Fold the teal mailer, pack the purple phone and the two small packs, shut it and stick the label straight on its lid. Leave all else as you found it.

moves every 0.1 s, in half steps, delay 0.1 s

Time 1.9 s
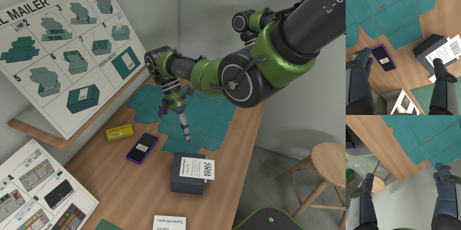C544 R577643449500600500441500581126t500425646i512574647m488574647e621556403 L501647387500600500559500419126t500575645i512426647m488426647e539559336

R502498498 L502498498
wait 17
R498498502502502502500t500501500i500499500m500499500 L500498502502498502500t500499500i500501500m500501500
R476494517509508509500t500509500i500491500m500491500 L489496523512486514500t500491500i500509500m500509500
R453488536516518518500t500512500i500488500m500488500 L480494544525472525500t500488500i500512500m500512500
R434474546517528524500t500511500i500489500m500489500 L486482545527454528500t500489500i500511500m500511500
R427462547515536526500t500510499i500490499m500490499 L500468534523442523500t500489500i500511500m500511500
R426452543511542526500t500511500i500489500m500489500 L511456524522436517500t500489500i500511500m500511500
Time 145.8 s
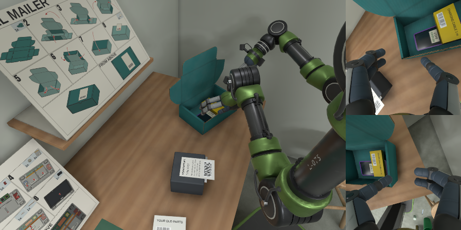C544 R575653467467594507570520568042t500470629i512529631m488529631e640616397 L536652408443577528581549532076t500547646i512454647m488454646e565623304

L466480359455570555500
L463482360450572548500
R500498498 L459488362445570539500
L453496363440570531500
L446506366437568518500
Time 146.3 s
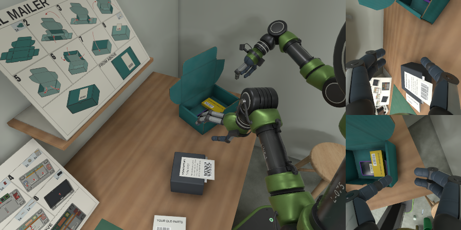C544 R574653467467594507570520568042t500470629i512529631m488529631e640616397 L529648380433562540557578475076t500547646i512454647m488454646e568620279

L440514369434568510500
L436520371439566504500
L434524373441566503500
L433526375442566499500
L433526375438564492500
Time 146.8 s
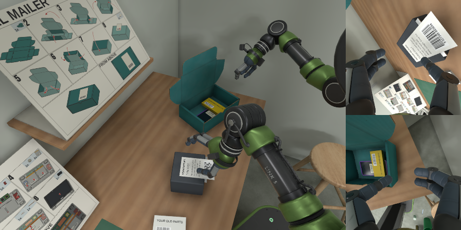C544 R574653467467594507570520568042t500470629i512529631m488529631e640616397 L517651353448575541525559423076t500547646i512454647m488454646e582616269

L431526374434560482500
L439522389438550478500
L459514426456532482500
hold
L494502485
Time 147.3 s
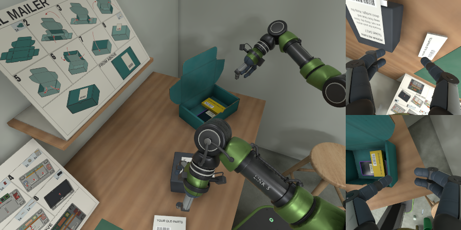C544 R574653467467594507570520568042t500470629i512529631m488529631e640616398 L505656330470593523493522403076t500547646i512454647m488454646e589618282

hold
hold
hold
L490518481491500491500
L481538461482502482500
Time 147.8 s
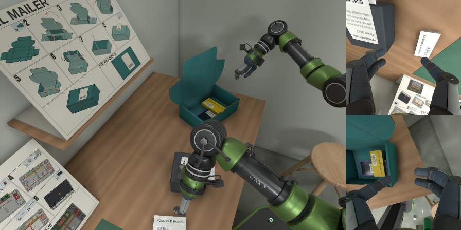C544 R574653467467594507570520568042t500470629i512529631m488529631e640616397 L504656328472594520491518402076t500547646i512454647m488454646e589618283

L473554446477502473500
L471558442478502469500
L471558442478502469500
L475552446482502469500
L481538461487502478500
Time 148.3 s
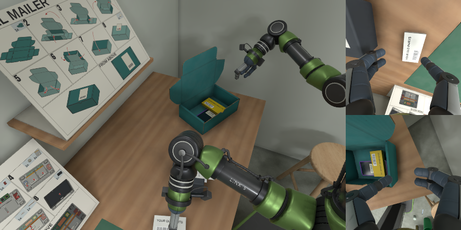C544 R574653467467594507570520568042t500470629i512529631m488529631e640616397 L499666318489599507492507401076t500547646i512454647m488454646e582621292

L489522476492500487500
hold
L501502494
hold
hold
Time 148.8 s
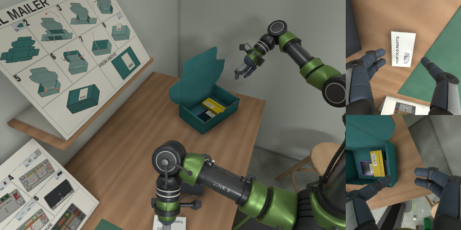C544 R574653467467594507570520568042t500470629i512529631m488529631e640616397 L497672313500600501492501400076t500547646i512454647m488454646e577622295

hold
L502514500500498500500
L504528502500496500500
L504540502
L502542500
L502540498
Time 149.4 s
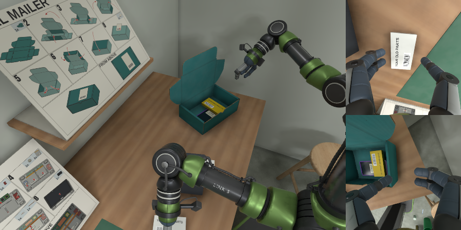C544 R574653467467594507570520568042t500470629i512529631m488529631e640616397 L497675313500600501494501400076t500547646i512454647m488454646e577622295

L500534498
L500524498
L500516500
hold
Li500499500
